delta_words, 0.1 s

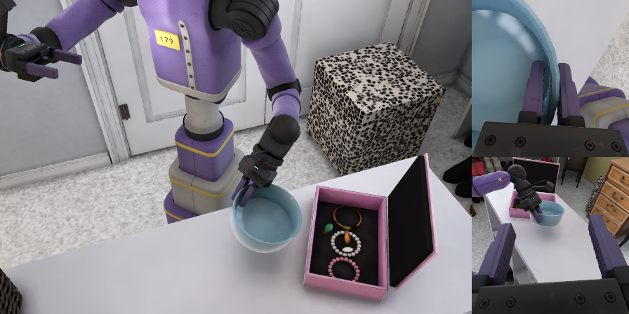R -318 466 661, 96 7 -27, -24 -27 -93, 68. L 5 751 573, -51 74 -44, -71 -8 70, 11. Camera 904, -1 73 68, 100 1 0

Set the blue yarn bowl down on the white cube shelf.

R right 0 tipaway 0 L left 30 down 18 tipnear 2 cw 9 tipright 7 close 11
